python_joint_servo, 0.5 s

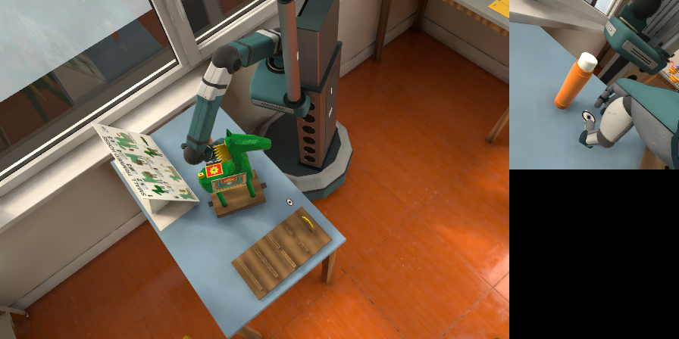R joints -77 52 83 84 -168, 178 429 733, 11 -7 -99, -38 -93 3, 19, tips 17 23 107, 17 70 108, 6 43 74. Torso joints 498. Base. Camera -455 1047 2108, 30 -38 -88, -91 -39 -14
arm.servo_j([-1.350, 0.914, 1.446, 1.466, -2.935])
arm.gripper.move(0.019)
arm.move_thumb(0.017, 0.023, 0.107)
arm.move_index(0.017, 0.070, 0.108)
arm.move_middle(0.006, 0.043, 0.074)
torso.move(0.498)
base.move(0.000, 0.000, 0.000)

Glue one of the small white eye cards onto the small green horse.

arm.servo_j([-1.352, 0.928, 1.447, 1.451, -2.935])
